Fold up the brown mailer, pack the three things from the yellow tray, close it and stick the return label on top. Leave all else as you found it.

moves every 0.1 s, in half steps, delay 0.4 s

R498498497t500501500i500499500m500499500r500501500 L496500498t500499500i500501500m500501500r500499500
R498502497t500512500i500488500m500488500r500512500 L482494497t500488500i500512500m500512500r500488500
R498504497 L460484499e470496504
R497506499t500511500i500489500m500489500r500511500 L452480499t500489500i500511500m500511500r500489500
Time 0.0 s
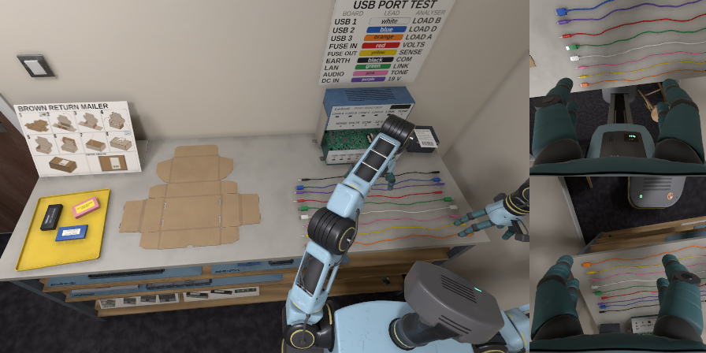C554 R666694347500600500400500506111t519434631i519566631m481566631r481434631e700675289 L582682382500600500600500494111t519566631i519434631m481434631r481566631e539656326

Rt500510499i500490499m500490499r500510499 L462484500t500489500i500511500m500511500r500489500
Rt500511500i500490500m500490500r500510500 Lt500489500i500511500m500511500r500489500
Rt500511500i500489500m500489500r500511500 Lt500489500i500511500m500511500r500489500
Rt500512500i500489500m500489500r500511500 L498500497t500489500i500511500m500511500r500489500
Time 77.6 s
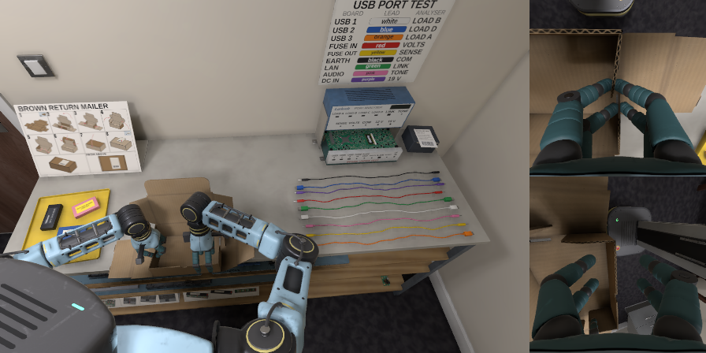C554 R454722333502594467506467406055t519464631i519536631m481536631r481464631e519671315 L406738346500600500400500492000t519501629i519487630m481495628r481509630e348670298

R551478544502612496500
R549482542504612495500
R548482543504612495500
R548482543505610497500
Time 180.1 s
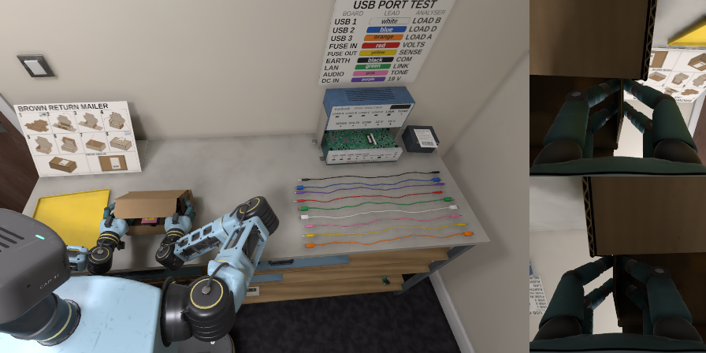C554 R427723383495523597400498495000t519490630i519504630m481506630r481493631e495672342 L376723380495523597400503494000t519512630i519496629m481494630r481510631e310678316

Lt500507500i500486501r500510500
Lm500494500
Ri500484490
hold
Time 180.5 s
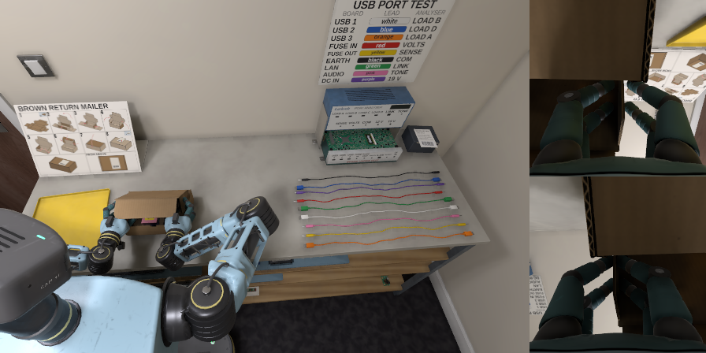C554 R427723383495523597400498495000t519490630i519504630m481507630r481493631e495672342 L376723380494524597400501493022t519523631i519484630m481483630r481520631e310678316

hold
L499498484i500499500
L503492458
L504488430
L505484408
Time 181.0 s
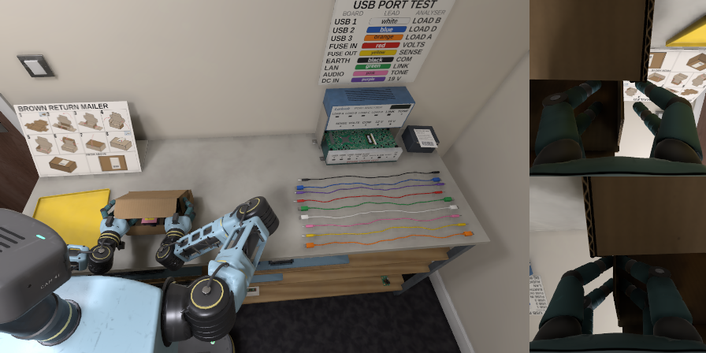C554 R427723383495523597400498495000t519490630i519504629m481506630r481493631e495672342 L376723380494524597400501493042t519530631i519471631m481470631r481530631e310678316

Rm500491496 L481486411e472498470
L438490433e445474449
L401484476495490489500e429448438
Ri500483490 L386468528484474470500e433434440
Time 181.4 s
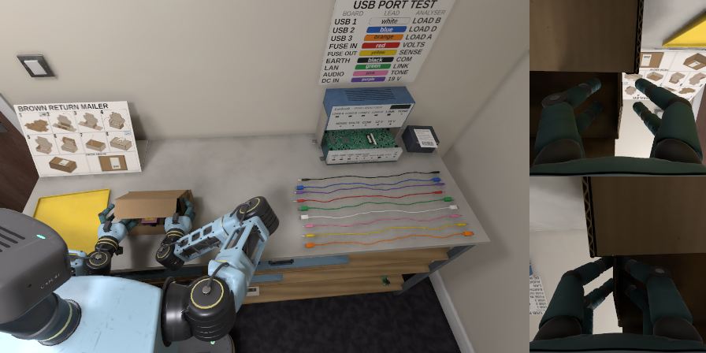C554 R427723383495523597400498495000t519490630i519504629m481506630r481493631e495672342 L376722374494525597400501493043t519530631i519470631m481470631r481530631e310679315

Rt500504498 L403444579472452447500e455432473
L436422617459434426500e491440520
L477408615453422412500e522450559
L519400585446416401500e542458580
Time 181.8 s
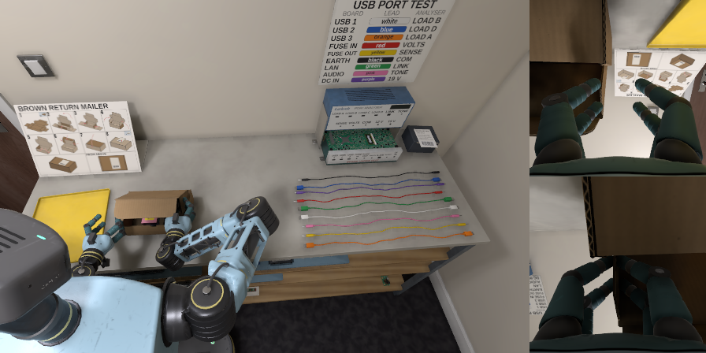C554 R427723383495523597400498495000t519490630i519504629m481507630r481493631e495672342 L364719366491528596401506489043t519530631i519470631m481470631r481530631e300673306

L557402535444414398500e558468587
L585406493443416396500
L612422464447422406500
L637444451455436422500
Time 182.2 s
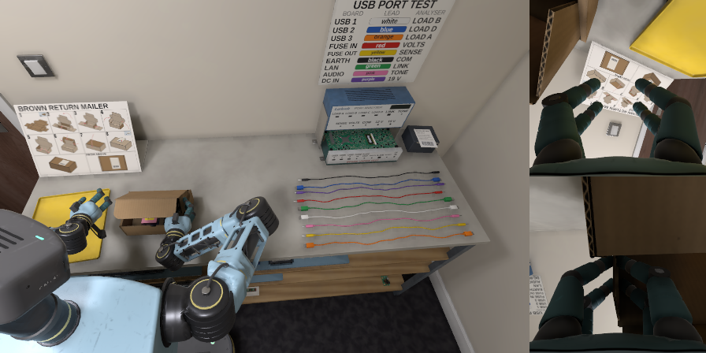C554 R427723383495523597400498495000t519490630i519504629m481506630r481493631e495672342 L355709382476552582418534454043t519530631i519470631m481470631r481530631e298666308

L653468448465450439500e597508574
L659488449473462456500e598494569
L644504459480472468500e590494555
L617518473
